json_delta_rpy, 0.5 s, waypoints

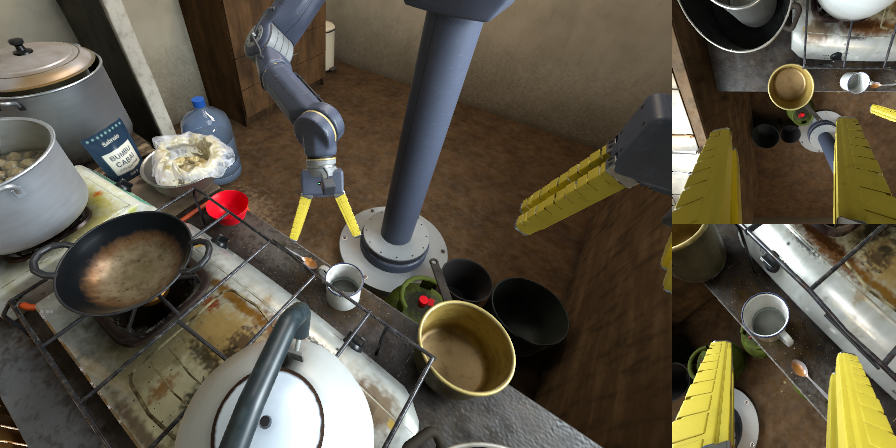R 602 38 134, 39 38 -84, 66 -75 -3, 110. L 625 419 429, 0 0 -100, 9 -100 0, 110. Camera 956 313 695, -54 -38 -75, -60 80 3

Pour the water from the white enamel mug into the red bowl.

{"right": {"position": {"x": -12.9, "y": 34.1, "z": -30.0}, "rotation": {"roll": 2.1, "pitch": -4.6, "yaw": 4.4}}, "left": {"position": {"x": 0.0, "y": 0.1, "z": -0.1}}}
